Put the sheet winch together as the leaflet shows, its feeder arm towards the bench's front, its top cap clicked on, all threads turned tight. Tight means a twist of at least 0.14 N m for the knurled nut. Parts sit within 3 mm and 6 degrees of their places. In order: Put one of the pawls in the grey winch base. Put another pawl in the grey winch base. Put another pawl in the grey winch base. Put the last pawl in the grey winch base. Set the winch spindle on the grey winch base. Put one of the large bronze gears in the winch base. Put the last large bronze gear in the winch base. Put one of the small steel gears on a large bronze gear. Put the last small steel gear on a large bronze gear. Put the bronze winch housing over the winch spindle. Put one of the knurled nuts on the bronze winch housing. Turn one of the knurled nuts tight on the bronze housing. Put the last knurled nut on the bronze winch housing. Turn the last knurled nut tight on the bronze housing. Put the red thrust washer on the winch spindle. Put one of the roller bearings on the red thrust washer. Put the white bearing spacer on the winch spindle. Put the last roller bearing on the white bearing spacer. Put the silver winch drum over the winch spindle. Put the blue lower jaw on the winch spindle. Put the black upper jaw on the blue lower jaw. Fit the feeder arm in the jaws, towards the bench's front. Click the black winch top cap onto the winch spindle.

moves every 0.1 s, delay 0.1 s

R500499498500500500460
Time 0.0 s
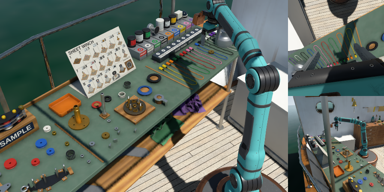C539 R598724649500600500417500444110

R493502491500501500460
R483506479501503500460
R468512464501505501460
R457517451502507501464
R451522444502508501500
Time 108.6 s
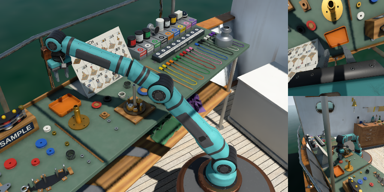C539 R391735574494600506424500435044

B485562499
B485566499
B484570499
B483573499
B482575499
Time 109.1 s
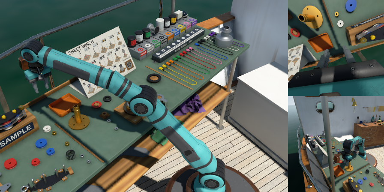C539 R368735548494600506424500435044

B482576499
B482575500
B482574499
B482572499
B483570499
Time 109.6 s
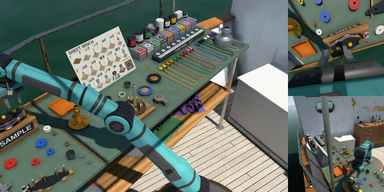C539 R345735523494600506424500435044

B484566500
B486562499
B487556499
B489549499
B490542500
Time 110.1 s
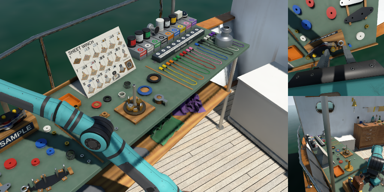C539 R322735500494600506424500435044

B492535500
B493527500
B495519500
B497511500
hold
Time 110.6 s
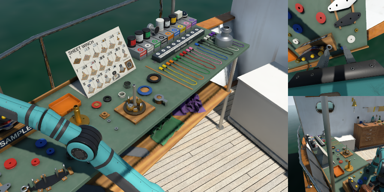C539 R311735487494600506424500435044

hold
hold
R503501511503491503500
R504504524505482505500
R506506539507473509500
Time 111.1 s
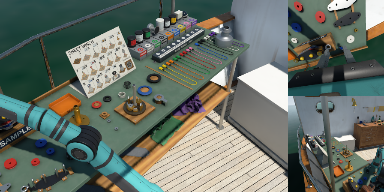C539 R310735488492599508427500431044

R506507544507469511500
R506509546507467513500
R506508545506466513500
R506508545505466514500
R506508544504466515500
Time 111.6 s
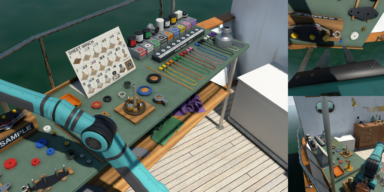C539 R313739508472596509467499405044

R506508544502467515500
R507507543500467515500
R507507542498467515500
R507507542497466515500
R508508541496466514500
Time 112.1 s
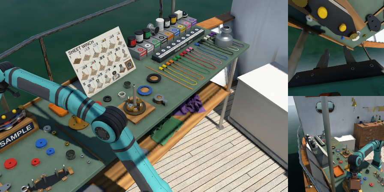C539 R315744527451587490519499402044

R508509540495466513500
R509513539493466512500
R510516537492466512500
R511526533490466511500
R510533528490467510500
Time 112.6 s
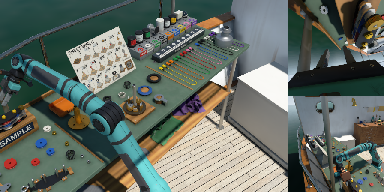C539 R319750544449574456565500424044

R509536519490472507500
R507534510492478505500
R505522502495487502500
hold
hold
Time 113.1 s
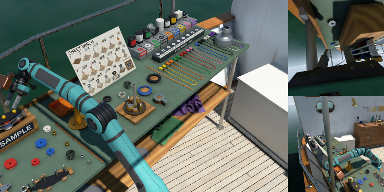C539 R321764551462563432587500451044

hold
hold
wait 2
R501498499
hold
R501498498
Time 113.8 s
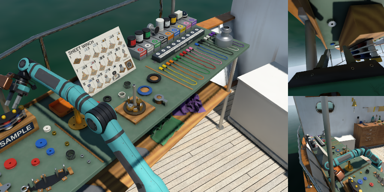C539 R322764551462563432587500451044

R501498499
hold
hold
hold
R502508499499499500497
R503519498499498501500
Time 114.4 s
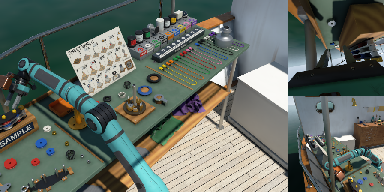C539 R321764551462563432587500451044

R504529498
R504531498499499501500
R503529498
R502526499
R501516500
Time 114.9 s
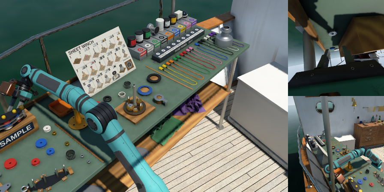C539 R322775550463561430588500453041

hold
hold
hold
R502507499
R502515500
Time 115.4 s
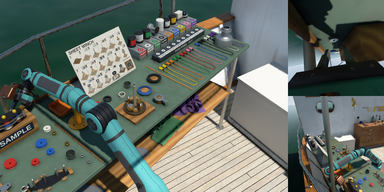C539 R322779550463561430588500453041

R502521500
R501518500
R501512499
hold
hold
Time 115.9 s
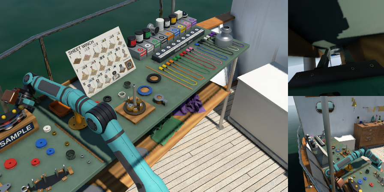C539 R322787550463561430588500453041

R501498500500500500460
hold
hold
R502498500
hold
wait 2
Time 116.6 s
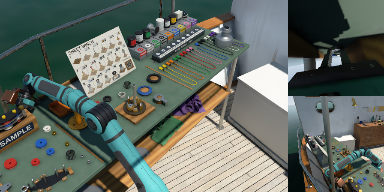C539 R322787550463561430588500453026

R501486500
R501473500
R501461499
R502456499
R502446500
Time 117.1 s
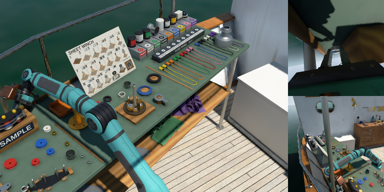C539 R322779550463562430588499453026

R504435501
R511426502500502501500
R520424503500503501500
R536429506500505501500
R549437508500505500500
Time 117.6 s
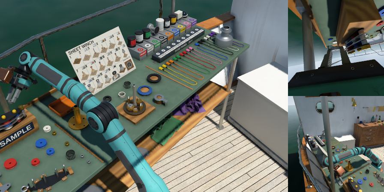C539 R326750551461562431587500451026

R562450511500506500500
R570461512500507500500
R575473513500507500500
R578481514500507500500
R579490515500507500500
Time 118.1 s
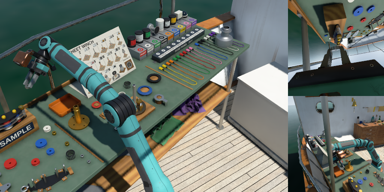C539 R354731556454561435582500442026

R580495515500507500500
R580497515500507499500
R580498515501507499500
R580499515501507499500
R580499515501508499500
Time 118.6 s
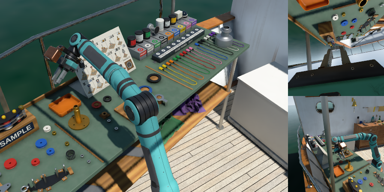C539 R389730562447561441575500434026

R580499514500508499500
R580499514500507499500
R580499515500507499500
R580499515501507499500
R580499515501507499500
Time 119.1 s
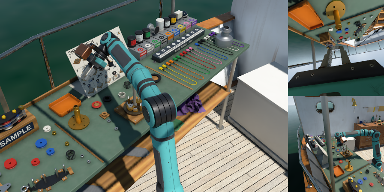C539 R425730568441561447566500425026

R579499514500507499500
R579499515500507499500
R579499515500507499500
R580499515501507499500
R579500515500507499500
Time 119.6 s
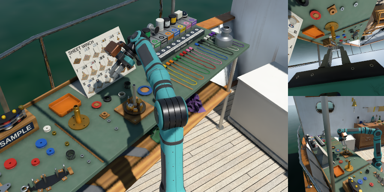C539 R460730574435561455557500418026

R578505515500507499500
R573515514500507500500
R556535511500506500500
R535551507500504499500
R515555503
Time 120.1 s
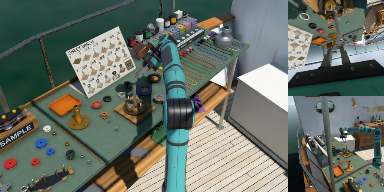C539 R491737580430560462548500412026

R505546501501501499500
R501527499
hold
hold
hold
